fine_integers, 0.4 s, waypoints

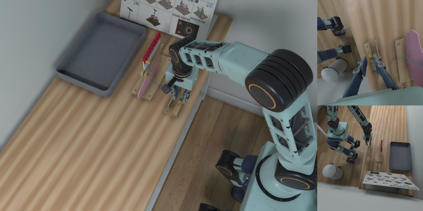R 438 -145 857, 0 0 -100, 100 2 0, 25. Base. Camera 262 346 1825, 22 -39 -89, -90 -44 -3
43837,-14519,85716,-22003,-22405,44,2479,0,0,0

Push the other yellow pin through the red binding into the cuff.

43652,-14720,83071,-22077,-22446,-50,2479,6,-8,2
